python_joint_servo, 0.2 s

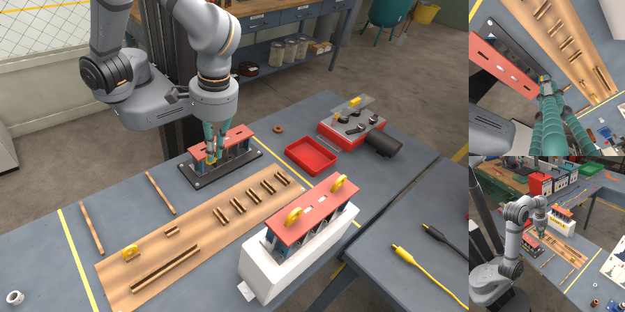R joints -53 -57 19 98 -21 74 -91, 34 454 123, 0 0 -100, 0 100 0, 11. Torso joints 720. Base. Camera 304 847 595, -46 -53 -71, -79 61 6
arm.servo_j([-0.927, -0.997, 0.332, 1.714, -0.365, 1.293, -1.580])
arm.gripper.move(0.011)
torso.move(0.720)
base.move(0.000, 0.000, 0.000)

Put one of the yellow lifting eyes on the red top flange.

arm.servo_j([-0.993, -1.052, 0.301, 1.726, -0.367, 1.320, -1.473])
arm.gripper.move(0.000)
